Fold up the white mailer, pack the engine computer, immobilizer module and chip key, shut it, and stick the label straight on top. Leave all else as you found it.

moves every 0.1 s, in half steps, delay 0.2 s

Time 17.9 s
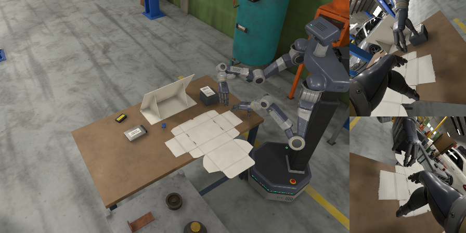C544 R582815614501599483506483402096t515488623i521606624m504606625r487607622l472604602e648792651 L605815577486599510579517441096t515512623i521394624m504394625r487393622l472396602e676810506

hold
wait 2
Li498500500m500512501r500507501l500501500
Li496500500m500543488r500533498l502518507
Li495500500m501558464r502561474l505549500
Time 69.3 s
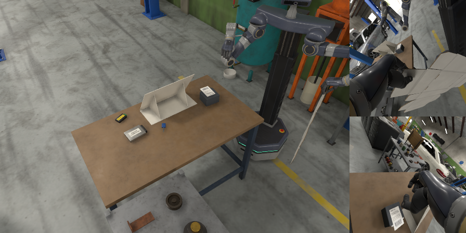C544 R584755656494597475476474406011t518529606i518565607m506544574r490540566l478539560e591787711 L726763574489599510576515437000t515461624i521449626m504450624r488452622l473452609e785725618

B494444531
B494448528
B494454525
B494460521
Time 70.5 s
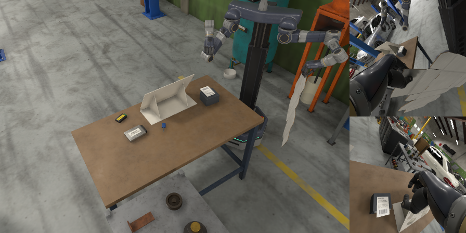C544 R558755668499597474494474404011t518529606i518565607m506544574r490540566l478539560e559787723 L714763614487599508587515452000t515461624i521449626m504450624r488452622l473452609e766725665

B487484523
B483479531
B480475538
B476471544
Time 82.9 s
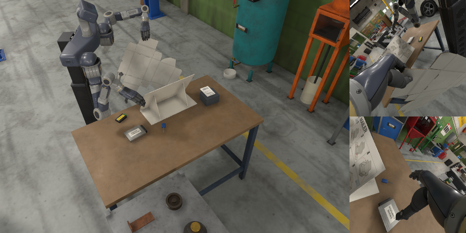C544 R424783571512599500593489465096t515480618i521615618m504616619r487619614l472616594e360805585 L426763760499599485503515599000t515461624i521449626m505450624r488452621l473453608e357725782

R491572479501534508500
R492574479501536508500
R494576481501536508500
R494576481501534508500
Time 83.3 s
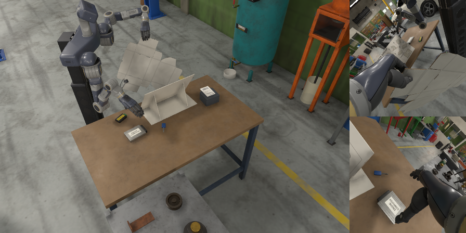C544 R421798566507600500581495441096t515476616i521618616m504618618r487619614l472616594e354807611 L426763760499599485503515599000t515461624i521449626m505450624r488452621l474453608e357725782

R492576479501534506500
R494568481499532506500
R495540489500520504500
hold
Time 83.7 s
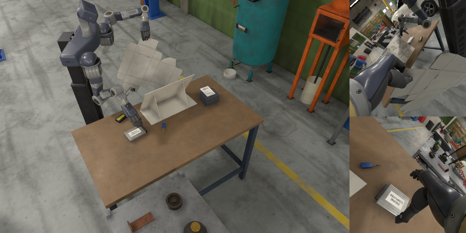C544 R419815563501600501563500422096t515476616i521618616m504618618r487619614l472615594e350804624 L426763760499599485503515599000t515461624i521449626m505450624r488452621l474453608e357725782

R498500498
hold
Lr500503499
Ll500500501
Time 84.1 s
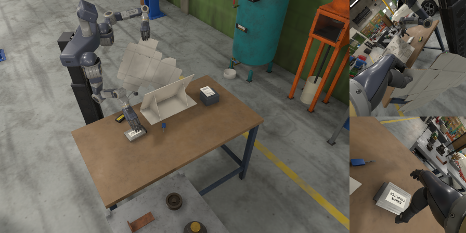C544 R419818562500600500558500419096t515476616i521618616m504618618r487619614l472615594e349803624 L426763760499599485503515599000t515461624i521449626m505450624r488452621l474453608e357725782

R498500496
R500502496
hold
R498500498 Lr501504498l500501499
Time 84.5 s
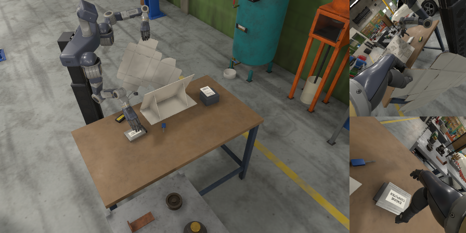C544 R419818562500600500559500419096t515476616i521618616m504618618r487619614l472616594e349804624 L426763760499599485503515599000t515461624i521449626m505450624r487452622l473453609e357725782

hold
hold
R498528500
R498570502
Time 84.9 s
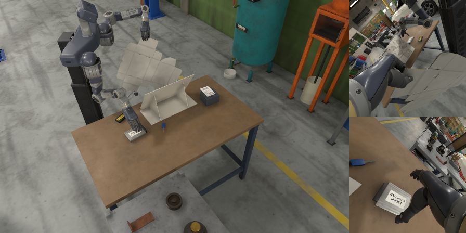C544 R420818562500600500559500419096t515476616i521618616m504618618r487619614l472615594e349804624 L426763760499599485503515599000t515461624i521449626m505450624r487453621l473453608e357725782

R498588504
R498580502
R498562500e497486528
R498546498
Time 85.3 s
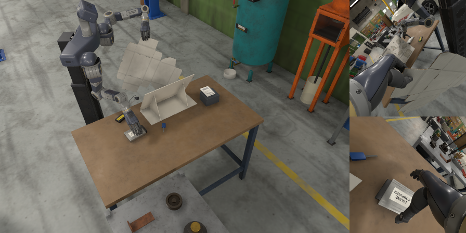C544 R420832562500600500559500419096t515476616i521618616m504618618r487619614l472615594e346800633 L426763760499599485503515599000t515461624i521449626m505450624r487453621l473453608e357725782

R498528498
R498512498
hold
hold
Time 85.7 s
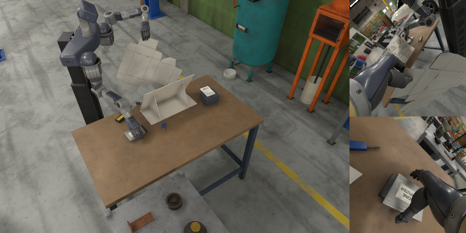C544 R420841562500600500559500419096t515476616i521618616m504618618r487619614l472615594e347799635 L426763760499599485503515599000t515461624i521449626m505450624r487453621l473453608e357724782

Rt500508505i500491506m500492506r500492506l500492506
Rt500512506i500489507m500489507r500489507l500490508
Rt500511506i500488507m500488506r500488506l500490508
Rt501502501i500487504m500487502r500487503l501490506
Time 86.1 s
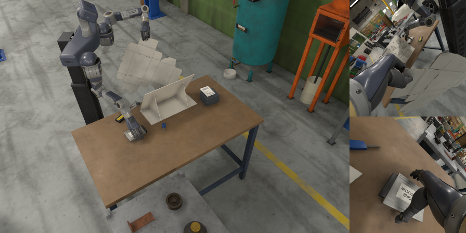C544 R420841562500600500559500419096t515480619i521614620m504614621r487615618l472611597e347799635 L426763760499599485503515599000t515461624i521449626m505450624r487453621l473453608e357725782

Rt501493496i500488502m500488501r500488501l501491505
Rm500494500r500495500
Rt500495497i500500501m499500500r500495500l500496502
Rt500521506i500492502m500496500r500496500l500497502
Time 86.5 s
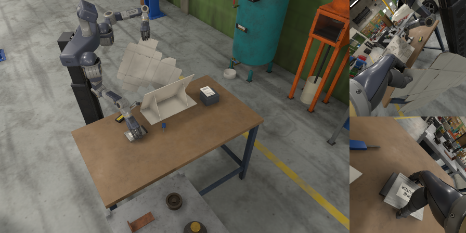C544 R420841562500600500559500419096t516481620i521598625m504598625r488598622l472599605e347799635 L426763760499599485503515599000t515461624i521449626m505450624r487453621l473453608e357725782

Rt500538508i500482502m500491501r500497500l500499501
Rt501547504i499476501m500488500r500494500l500499501
Ri499476501m500488500r500492501
Rt501542502i499475501m500487500
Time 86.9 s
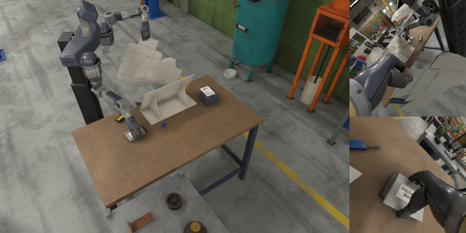C544 R419841563500600500559501419096t515487622i521597626m504598625r487597621l472595607e347799635 L426763760499599485503515599000t515461624i521449626m505450624r487453621l473453608e357724782

hold
hold
hold
R498496498
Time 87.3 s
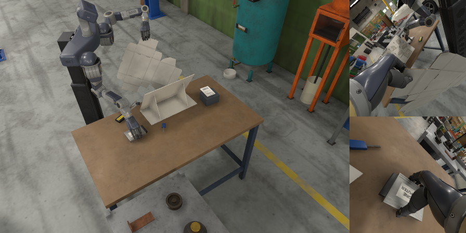C544 R419841563499600501559501419095t516487622i520597626m504598625r487597622l473593608e347799634 L426763760499599485503515599000t515461624i521449626m505450624r487453621l473453608e357724782

R501484494
R513456479
R525434459t498541502i500473501r501492501
R540444438
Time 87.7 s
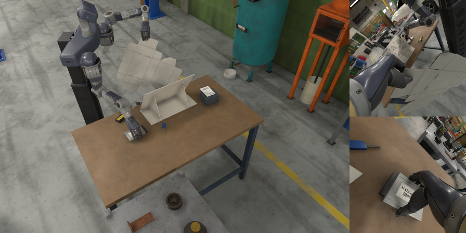C544 R420839562499600501559501419095t517488623i520598626m504598625r487597622l473593608e347800632 L426763760499599485503515599000t515461624i521449626m505450624r487453621l473453608e357725782

R550470423
R555488416t497540502
R555494414
R557494416 Lt502465482r501504498l502501500
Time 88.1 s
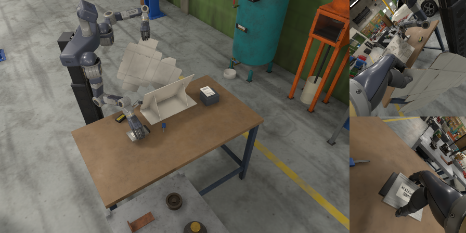C544 R430829548500600500559500419095t517488623i521598626m504598625r487597622l473593608e355807606 L426763760499599485503515599000t515461624i521449626m505450624r487453621l473453608e357725782

R554494418
R554494418
R556494418e536472406
R557494416t497539502e539466412 Lt502465481i497524487m500507496l499500500
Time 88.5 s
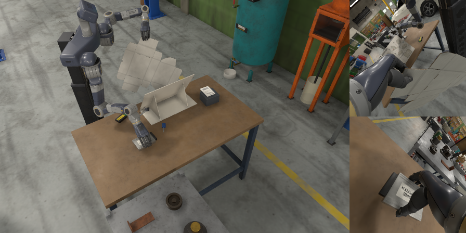C544 R442829530499600501559501419095t516488623i521598626m504598625r487597622l473593608e362804582 L426763760499599485503515599000t515461624i521449626m505451624r487453621l474453608e357725782

R555494416e544460423
R554494418
R554500418 Li497523488
R554514422
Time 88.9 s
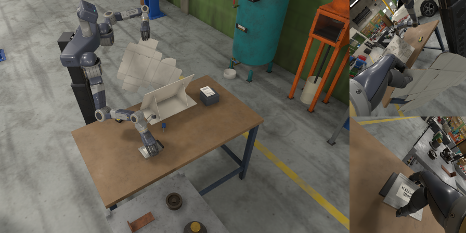C544 R454829511499600501559501419095t516488623i521598626m504598625r487598622l473593608e372796564 L426763760499599485503515599000t515461624i522449626m504451624r487453621l473453609e357725782

R549526431 Lm500506497l501501499
R527518457 Li497525487m500507496l500499500
R508504487t496538502i500473501 Lm501506497l499499500
Lm501505498r501504498
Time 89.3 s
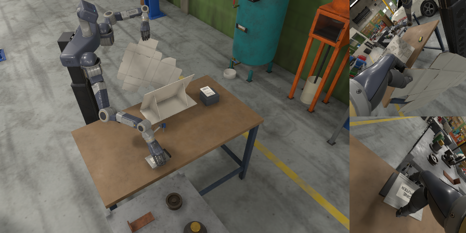C544 R465833496499600501559501419095t515488623i521598626m504598625r487598622l473593608e382786556 L427763759499599485503515599000t515461624i521449626m504450624r487453621l474454608e357725782

hold
Li497524487m501507496
hold
hold
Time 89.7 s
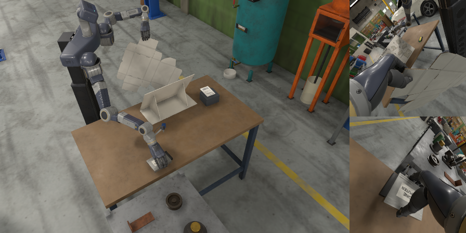C544 R466833495500600500559500419095t514488622i521598626m504598625r488598622l473593608e382787556 L426763760499599485503515599000t515461624i521449626m504450624r487453621l473452608e357725782

R500498502
Rt498537502
hold
hold
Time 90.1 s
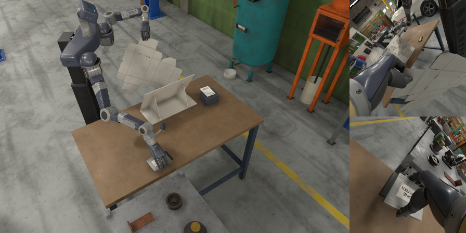C544 R466834495500600500559500419095t514488622i521598626m504598626r488598622l473593608e382787556 L426763759499599485503515599000t515461624i521449626m505450624r487453621l473452608e357725782

R498514500 Lm500508495
R498532500
R496534502
R498522502t499537502i500472501 Lt501465481m501505497
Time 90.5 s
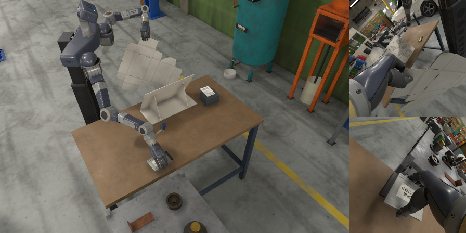C544 R466836495500600500559500419095t514488622i521598626m504598626r488598622l473593608e383787557 L426763760499599485503515599000t515461624i521449626m504451624r487453621l473452608e357725782

R498508502
R498504502t499527504i500479502m500490500r500494501
Rt500509502i500493501m500496500r500498500l500501500 Lm501507496
Rt500499500i500501500m500501500r500501500
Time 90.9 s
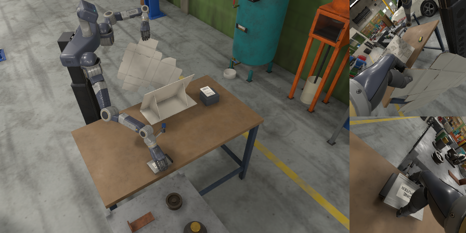C544 R466840495500600500559500419095t514488622i521598626m504598625r488598622l473593608e383787557 L426763760499599485503515599000t515461624i521449626m504450624r487453621l473452608e357725782

Rt500499500i500502500m500502500r500502500l500502499
Rt500499500i500503500m500504500r500503500l500503499 Lm500509495
Rt501499500i500503500m500504500r500504500l500504498
Rt501494496i500511495m500512496r500512497l500511494
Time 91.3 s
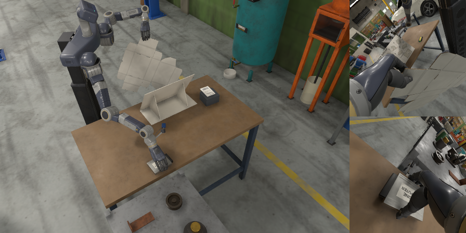C544 R466841495500600500559501419096t514483621i521601625m504600625r488600622l472595607e383787557 L426763760499599485503515599000t515461624i521449626m505450624r487453621l473452608e357725782

Rt501494496i500512494m500510497
Rt500498498i500513493l500508495
Rt500502500i500508495m500502499l500505496
Rt500503502i500503498r500501499
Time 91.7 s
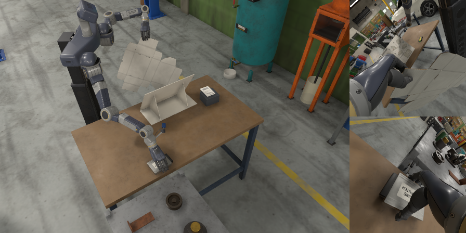C544 R466841496500600500559500419096t515478618i521610622m504611623r487611619l472606601e383787557 L426763760499599485503515599000t515461624i521449626m505450624r487453621l473452608e357725782

hold
hold
hold
hold
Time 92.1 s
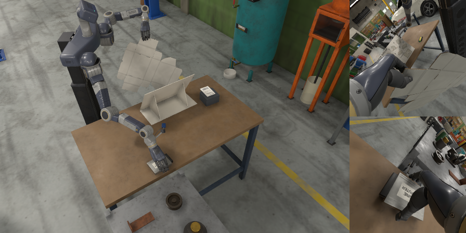C544 R466841495500600500559500419096t515481620i521611622m504612622r487613618l472609598e383787557 L426763760499599485503515599000t515461624i521449626m505450624r487453621l473452608e357725782

hold
R498498498
hold
hold
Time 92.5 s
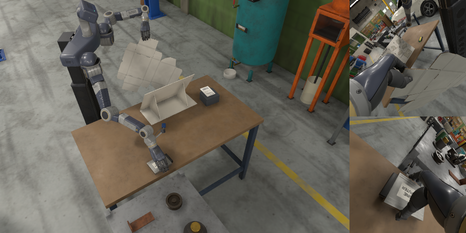C544 R466841495500600500559500419096t515481620i521610622m504612622r487613618l472610598e383787557 L426763760499599485503515599000t515461624i521449626m505450624r487453621l473452608e357725782

R498498500
hold
hold
R498478500 L506484499498496500500
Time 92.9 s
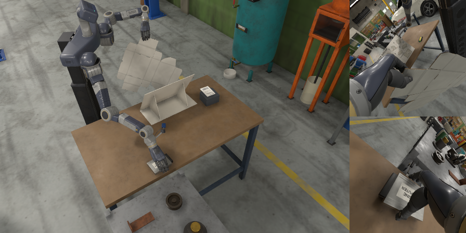C544 R466841495500600500559500419096t515481620i521610622m504612622r487613618l472610598e383787557 L426763760499599485503515599000t515461624i521449626m505450624r487453621l473452608e357725782

R496452502500498500500 L512472499498490500500
R487426508498488498500e475500489 L516466498498488498500
R476410517498476496500 L516466498498488498500
R469402524498470496500 L514468500498488500500
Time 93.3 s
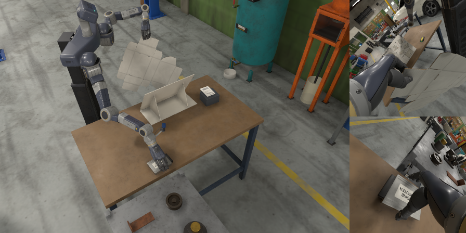C544 R466834496500600500560500420096t515481620i521610622m504612622r487613618l472610598e380787556 L429759760500599484498516599000t515461624i521449626m505450624r487453621l473452608e358723782

R466404532498470496500 L514468500498488500500
R463410540498468498500 L516468498498488500500e506482497
R460414544500466498500 L516468498496488500500e506480497
R458418549500466496500 L516468498496488498500
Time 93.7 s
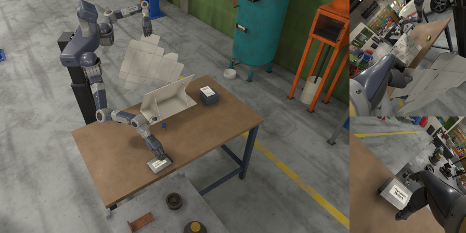C544 R459813501504600498575495435096t515481620i521611622m504612622r487613618l472610598e372789555 L433752759502598482489518598000t515461624i521449626m505450624r487453621l473452608e360720782

R455418553498466496500 L514466498498488498500
R453420555498466496500 L514468498498488500500i497525486m500508495r502505498
R455420555500468496500e480488483 L516468500498488500500
R455420555500468498500 L516468500498488498500
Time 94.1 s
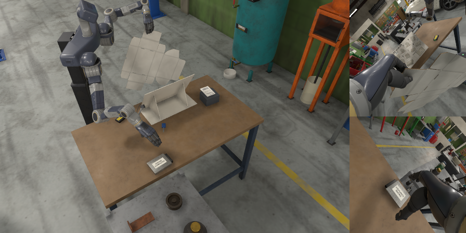C544 R451795512507600497589492456096t515481620i521611622m504612622r487613618l472610598e367790555 L437745759504598481480520596000t515461624i521449626m505450624r487453621l473452608e361717781

R455420555500468498500 L516466498496490498500i497525487m500507496r500504498e516508502
R455420555500468496500 L517466496496490500500
R457426551498470498500 L514472498498488500500
R472454531500480500500 L506482499m501505497r501505498
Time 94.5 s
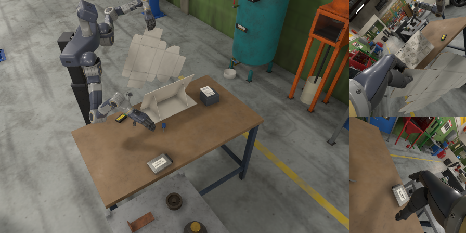C544 R441778524511599498597489478096t515481620i521611622m504612622r487613618l472610598e364786551 L441738758506598479473522594000t515461624i521449626m504450623r488453622l473452608e363717781

R489482511502492500500
hold
Li497525486m500507496r501506497
L498498500
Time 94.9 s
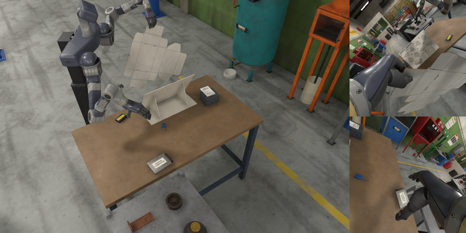C544 R437770530512599498599488489096t515481620i521611622m504612622r487613618l472610598e364784548 L442736758507597479468522592000t515461624i521449626m504450624r488453622l473452608e364716781

hold
R496496500 L498494500m501504498r502506497
R496490498e498490498 L498488500e502488498
R498478498e496478500 L496476500e500476500
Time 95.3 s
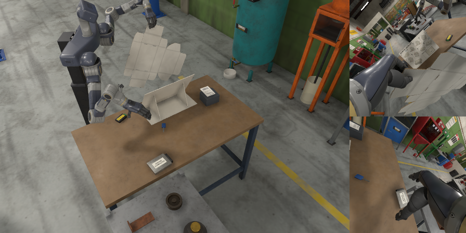C544 R437770530512599499599488489096t515481620i521611622m504612622r487613618l472610598e364784548 L443735758507597479469522592000t515461624i521449626m503451623r487453622l473452608e364716781

R498466500e498466500 L496466500e500466500
R498456500e500460498 L496456498e502460500
R498448500e505454495 L498448500e504454498
R498450500e504454497 L498448500e504454498
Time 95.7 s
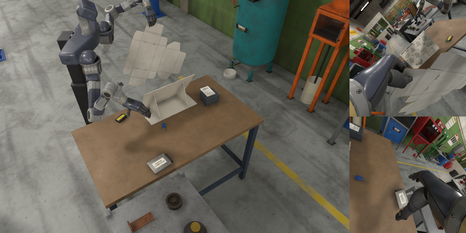C544 R437764530512599499599488489096t515481620i521611622m504612622r487613618l472610598e364777547 L443730758507597479469522592000t515461624i521449626m503450624r488453622l473452608e364709781

R498458500e500458500 L498456498e502458500
R498460500e498460502 L496458498e502460500
R498456500e500458500 L496454500e502458500
R496454500e502456498 L496454500e502456500
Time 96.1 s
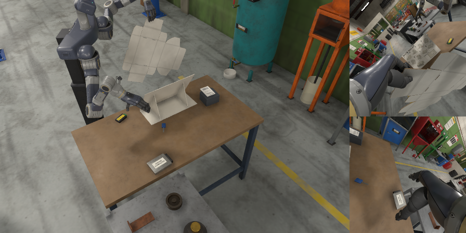C544 R437754530512599499599488489096t515481620i521611622m504612622r487613618l472610598e364767547 L443719758507598479469522592000t515461624i521449626m503450624r488453622l473452608e364699780

R496458500e500460500 L498458500e502458500
R498460500e500460500 L498460500e502460500
R498458500e500460500 L498458500e502460500
R498458500e500458500 L496456500e502460500
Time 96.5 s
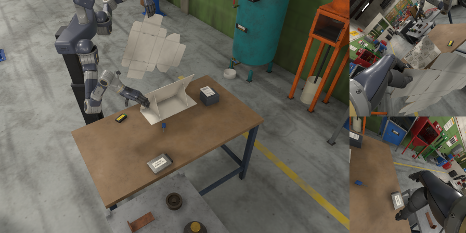C544 R437744530512599499599488489096t515481620i521611622m504612622r487613618l472610598e364758547 L443710758507597479469522592000t515461624i521449626m503450624r488453622l473452608e364690780

R498460500e500460502 L496458500e502460500
R498458498e500460502 L496458500e502458500
R496456498e502458500 L498456500e502456500
R496456500e500458500 L498456498e502456500
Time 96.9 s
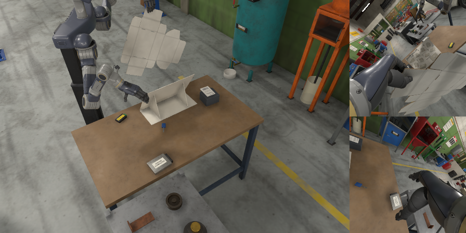C544 R437735530512599499599488489096t515481620i521611622m504612622r487613618l472610598e364748547 L443701759507597479469522592000t515461624i521449626m503450624r488453622l473452608e364681781

R498458500e500458500 L496456498e502458500
R498462500e498462504 L496460500e500460500
R498472500e497468508 L496470500e498464502
R496484500e497482506 L498484500e500478500
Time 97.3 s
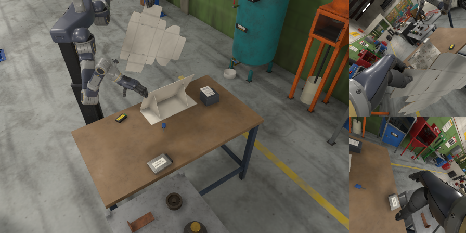C544 R437726530512599499599488489096t515481620i521611622m504612622r487613618l472610598e364739547 L443692758507597479469522592000t515461624i521449626m503450624r488453622l473452608e364672781

hold
L498496500t501465482m501505497
hold
hold
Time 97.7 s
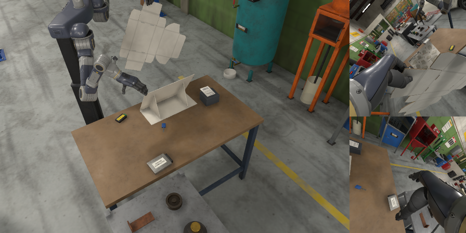C544 R437723530512599499599488489096t515481620i521611622m504612622r487613618l472610598e363737548 L443689759507597479469522592000t515461624i521449626m503450624r488453622l473452608e364669781

hold
hold
R498498500 Le511524505
Le517542508
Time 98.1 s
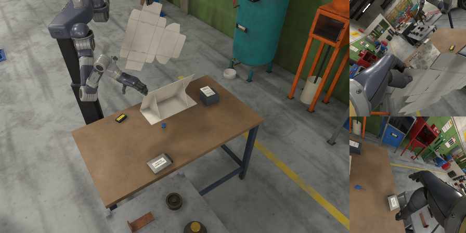C544 R437723530512599499599488489096t515481620i521611622m504612622r487613618l472610598e363737548 L443689758507597479469522592000t515461624i521449626m504450624r488453622l473452608e364669781

Le519542506
hold
hold
hold
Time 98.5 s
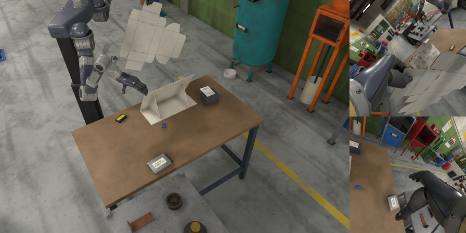C544 R437723530512599499599488489096t515481620i521611622m504612622r487613618l472610598e363737548 L443689758507597479469522592000t515461624i521449626m504450624r488453622l473452608e366676782

hold
Ri500503498 B495501501
B485503504
B472506506
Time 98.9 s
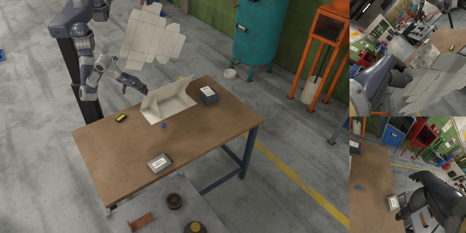C544 R437723530512599499599488489096t515481620i521611622m504612622r487613618l472610598e363737549 L443689758507598479469522592000t515461624i521449626m504450624r488453622l473452608e365676782

B462508509
B453510511
B445511513
B440513514
